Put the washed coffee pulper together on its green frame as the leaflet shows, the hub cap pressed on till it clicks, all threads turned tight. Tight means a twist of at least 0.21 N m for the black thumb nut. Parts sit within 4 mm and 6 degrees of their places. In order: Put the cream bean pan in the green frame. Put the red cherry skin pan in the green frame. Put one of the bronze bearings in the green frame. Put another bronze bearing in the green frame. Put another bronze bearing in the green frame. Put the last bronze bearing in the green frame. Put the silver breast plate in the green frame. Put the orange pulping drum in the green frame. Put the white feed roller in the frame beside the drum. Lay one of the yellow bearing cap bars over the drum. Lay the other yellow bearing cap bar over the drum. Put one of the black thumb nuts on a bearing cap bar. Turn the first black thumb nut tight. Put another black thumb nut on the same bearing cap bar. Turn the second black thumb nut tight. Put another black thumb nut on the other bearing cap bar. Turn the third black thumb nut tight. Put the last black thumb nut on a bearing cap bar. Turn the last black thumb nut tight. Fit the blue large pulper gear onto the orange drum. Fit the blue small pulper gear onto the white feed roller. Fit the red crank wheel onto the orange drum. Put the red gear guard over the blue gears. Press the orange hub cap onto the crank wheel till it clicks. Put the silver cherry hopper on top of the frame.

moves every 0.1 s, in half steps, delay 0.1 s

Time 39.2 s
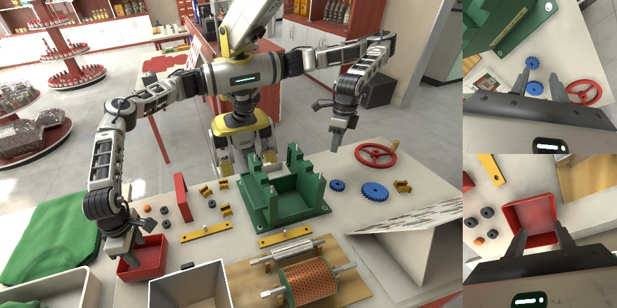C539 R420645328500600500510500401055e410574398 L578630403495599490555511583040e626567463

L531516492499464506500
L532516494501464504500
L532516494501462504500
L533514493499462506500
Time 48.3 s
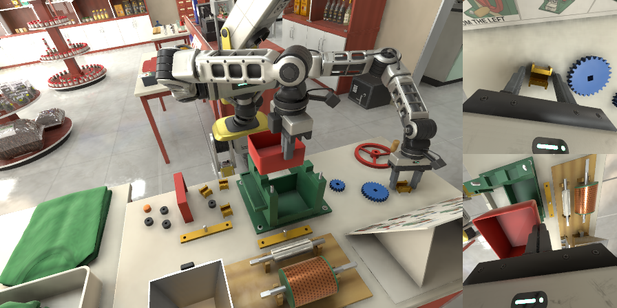C539 R527592357499600500523500403003e463543390 L632664382499598480400500507056e631580459

R539554513
R522574507502498499500
R510576505
R504558502
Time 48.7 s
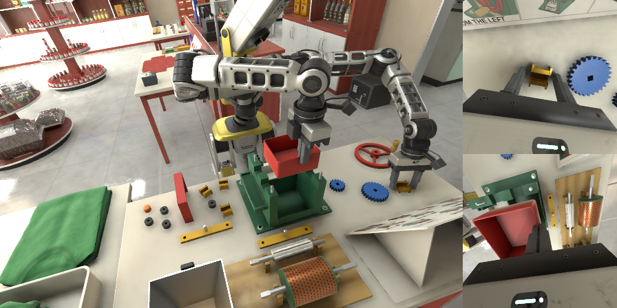C539 R536606360499600501525501403003e471549389 L632664382499598479400500507056e631580459

R500534500
hold
R498502501
hold
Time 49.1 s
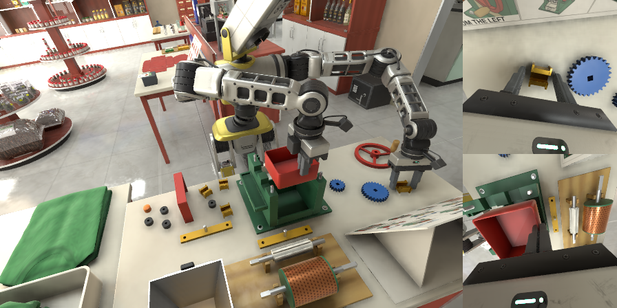C539 R537612360500600501525501403003e470551388 L632664382499598479400500507056e631580459

hold
R500502500
R500506500498500501500
R500510500
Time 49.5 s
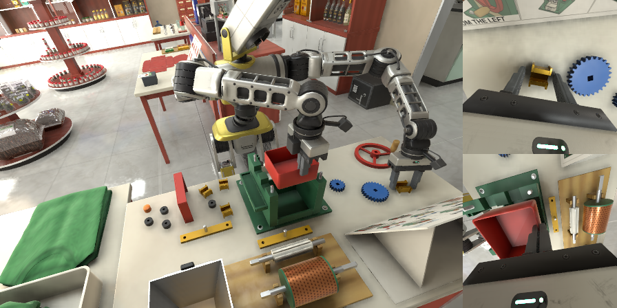C539 R536612360500600501525501403003e470551388 L632664382499598479400500507056e631581459

R501512502
R501512502
R500510500
R500510500
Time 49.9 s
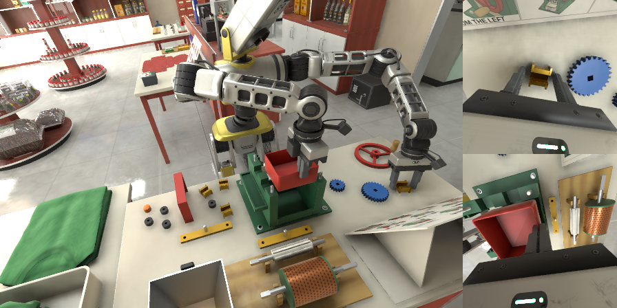C539 R537615360499600500525500403003e470552388 L632664382499598479400500507056e631581459

R500510500
R500506500
hold
hold
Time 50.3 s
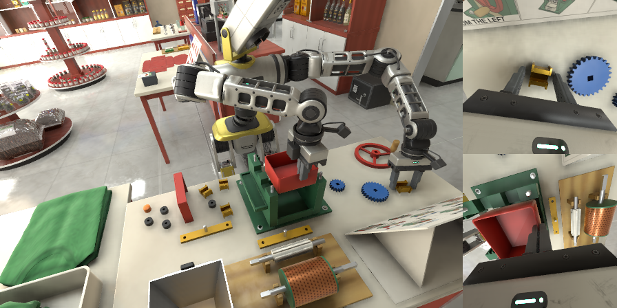C539 R537617360499600500525500403003e470553387 L632664382499598479400500507056e631580459

R500520500
R500540500
R500560500
R500574500
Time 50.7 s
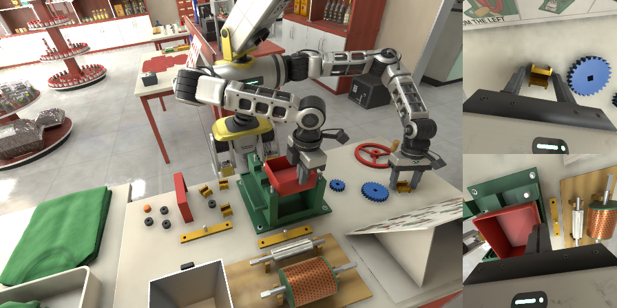C539 R537623360499600500524500403003e471555386 L632664382499598479400500507056e631581459

R500582500e509532492
R500580500
R500576500
R498568501
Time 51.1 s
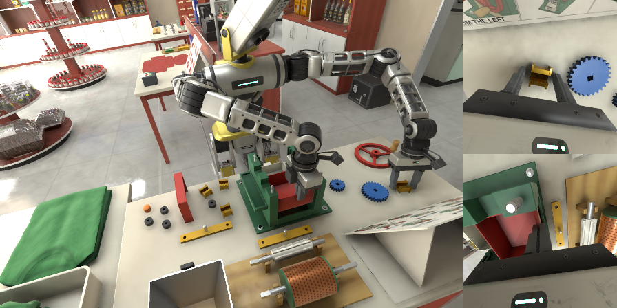C539 R537643360499600500525500403003e473564384 L632664382499598479400500507056e631580459

R498550501
R500532500
R500522500
R500516500
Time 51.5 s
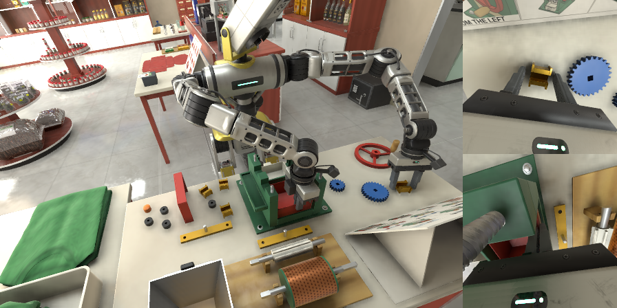C539 R536651360499600500525500403003e474569383 L632664382499598479400500507056e631580459

R500508500
hold
hold
R500504500498500501516 L500500500500502500460
L500500500500502500460
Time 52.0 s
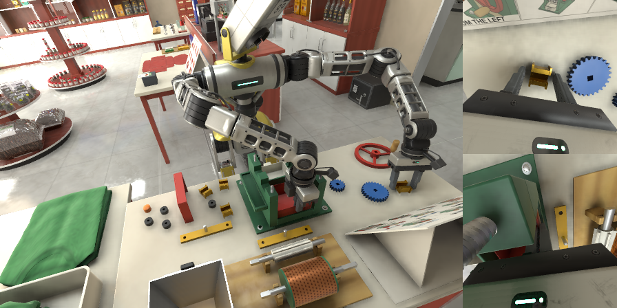C539 R536652360500600500525500403003e474570383 L632664382499598479400500507056e631580459

L500500500500500500460
L500500500500498500490
R500488500 L500490500500500500490
R500466500 L500472500500500500490
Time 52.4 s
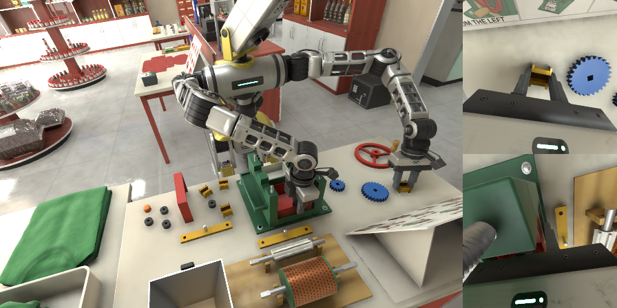C539 R537653360499600499525499403019e474570383 L632664382499598479400500507035e631580459

R498440501 L487456499
R497418502502500499500 L467452497500496500500
R490414507502494499500 L443450494500494500500
R477424515502484499500 L424448493500492500500
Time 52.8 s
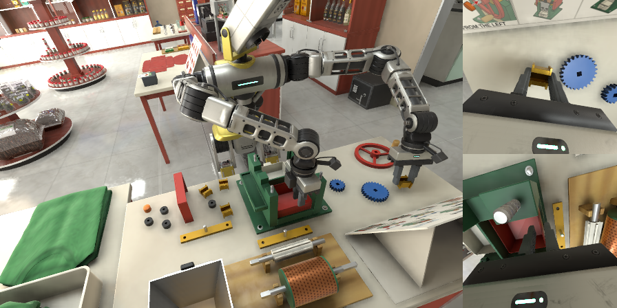C539 R536640361500600500525500403019e472563384 L629656382499598479400500506035e632579461

R463432527503474498500 L412444493500490500500
R453438533505468497500 L409442492500490500500e493474478
R447442537506464498500e435460507 L411442491500490500500e490470473
R446448538506464498500 L412444493501490502500e488472467
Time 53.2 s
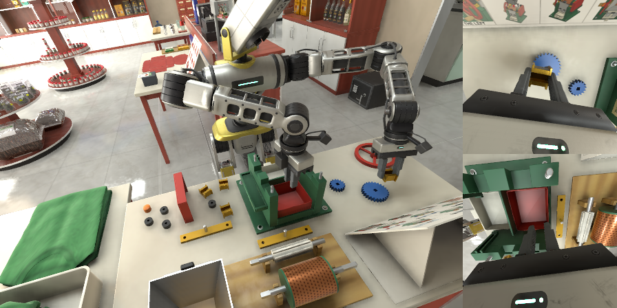C539 R529625366501600502541501409019e460554384 L611644380501598479400501499035e631574459

R447456539505464497500 L410444494501490502500e485470462
R446466538505464497500 L409444492500490500500e482470457
R446474538506464498500 L406446492500490500500e476466451
R446482538506464498500 L405452493500490500500e469464446
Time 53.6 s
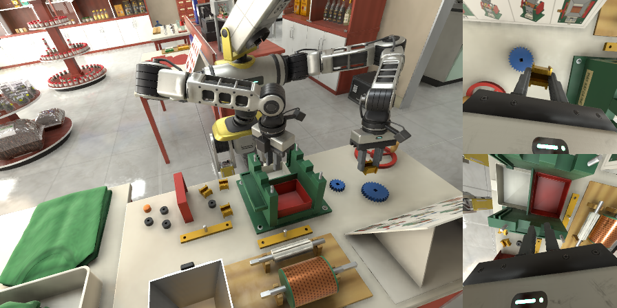C539 R515614375503600506568502426019e443547387 L589630379502598479400501490035e626566448

R446490538508464497500 L404458491500490500500e462462441
R446494538506464498500 L401468491499490503500e455466439
R446504538505464497500 L399480492498490501500e446468435
R446514538505464497500 L402492492500488500500
